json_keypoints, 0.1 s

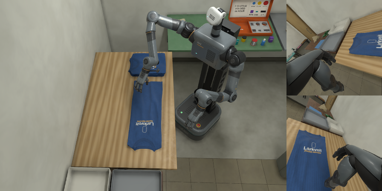R 588 -224 240, 0 2 -100, 99 12 0, 74, tips 17 2 124, 28 92 125, 6 92 125, -17 92 121. L 574 247 240, 1 -2 -100, -100 -9 -1, 72, tips 17 -3 124, 28 -91 125, 6 -92 125, -17 -92 121. Base. Camera 1352 655 1758, -38 -44 -81, -71 70 -5
{"right": {"points": [588.0, -226.0, 359.9, 541.2, -229.4, 239.9, 634.4, -218.5, 239.9], "thumb": [16.6, 1.9, 123.8], "index": [27.7, 92.1, 125.1], "middle": [5.6, 92.3, 124.8], "ring": [-16.6, 92.1, 121.3]}, "left": {"points": [573.0, 248.5, 360.4, 528.0, 242.5, 240.1, 620.1, 250.6, 240.7], "thumb": [16.8, -2.5, 123.9], "index": [27.6, -91.0, 124.8], "middle": [5.6, -91.8, 125.2], "ring": [-16.6, -92.0, 121.2]}, "base": [0.0, 0.0, 0.000]}

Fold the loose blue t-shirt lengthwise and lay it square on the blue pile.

{"right": {"points": [595.4, -225.7, 355.0, 547.8, -230.0, 235.2, 641.0, -212.4, 235.0], "thumb": [16.7, 1.9, 123.7], "index": [27.7, 91.8, 125.0], "middle": [5.6, 92.1, 124.7], "ring": [-16.7, 91.8, 121.2]}, "left": {"points": [572.9, 218.1, 355.6, 527.8, 208.7, 235.1, 621.6, 221.1, 236.2], "thumb": [16.9, -1.2, 123.8], "index": [27.5, -91.9, 124.7], "middle": [5.6, -92.9, 125.1], "ring": [-16.5, -93.0, 121.1]}}
